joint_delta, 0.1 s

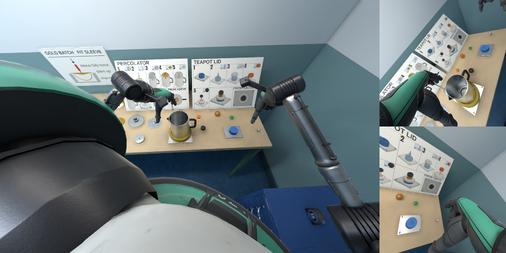R joints 44 15 -49 97 14 -89 49, 527 -20 1030, 0 0 -100, 100 0 0, 71, tips 15 -12 123, 15 105 124, 6 43 76, -10 39 69, -21 39 61. L joints -27 36 24 143 37 -81 16, 331 316 1030, 0 0 -100, -100 0 0, 96, tips 15 12 123, 21 -106 124, 4 -106 125, -13 -107 122, -28 -104 102. Torso joints 390. Base. Head 31 54. Camera 69 37 1438, 49 30 -82, 51 -86 -1

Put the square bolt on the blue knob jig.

R498505502479492525500486t500511501i500489501m500500498r500501497l500501499 L501500499499499500500500
